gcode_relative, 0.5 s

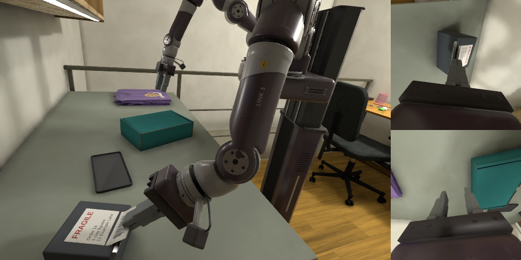R 509 -140 170, 19 17 -97, -67 74 0, 40. L 437 607 99, 77 1 -64, 64 -1 77, 0. Base. Camera 347 888 413, -3 -92 -40, -100 -1 9

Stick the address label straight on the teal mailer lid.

T1 G91 G1 X0.5 Y0.2 Z-0.2
T2 G91 G1 X-6.7 Y-0.1 Z23.7 A-0.3 B0.1 C-0.1 S0.0
